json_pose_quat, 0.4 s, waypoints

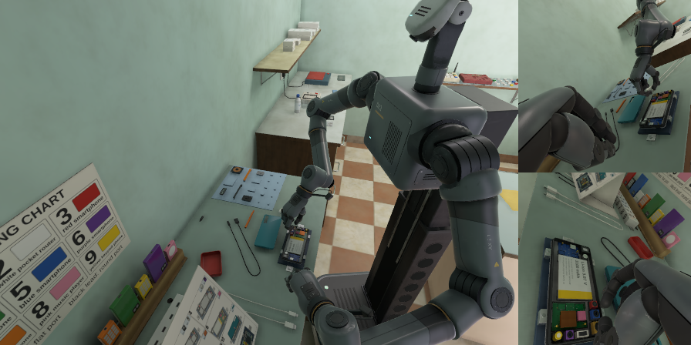R 374 -41 865, 1 0 -100, 83 55 1, 2, tips 17 33 107, 25 59 109, 6 44 72, -13 41 64. L 408 284 981, 7 -43 -90, -34 84 -43, 0, tips 16 -41 123, 24 -52 125, 6 -51 124, -13 -52 121. Base. Camera 530 687 1687, -3 -80 -60, -100 6 -3
{"right": {"position": [0.374, -0.041, 0.865], "rotation": [0.004, 0.473, 0.881, 0.003], "gripper": 0.002, "thumb": [0.017, 0.033, 0.107], "index": [0.025, 0.059, 0.109], "middle": [0.006, 0.044, 0.072], "ring": [-0.013, 0.041, 0.064]}, "left": {"position": [0.408, 0.284, 0.981], "rotation": [0.002, 0.176, -0.959, 0.224], "gripper": 0.000, "thumb": [0.016, -0.041, 0.123], "index": [0.024, -0.052, 0.125], "middle": [0.006, -0.051, 0.124], "ring": [-0.013, -0.052, 0.121]}, "base": [0.000, 0.000, 0.000]}

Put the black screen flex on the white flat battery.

{"right": {"position": [0.431, -0.129, 0.864], "rotation": [-0.009, 0.672, 0.740, -0.022], "gripper": 0.004, "thumb": [0.018, 0.032, 0.107], "index": [0.025, 0.061, 0.109], "middle": [0.006, 0.044, 0.075], "ring": [-0.013, 0.040, 0.067]}, "left": {"rotation": [0.001, 0.176, -0.959, 0.223], "thumb": [0.017, -0.044, 0.122], "index": [0.024, -0.050, 0.124], "middle": [0.006, -0.050, 0.124]}}
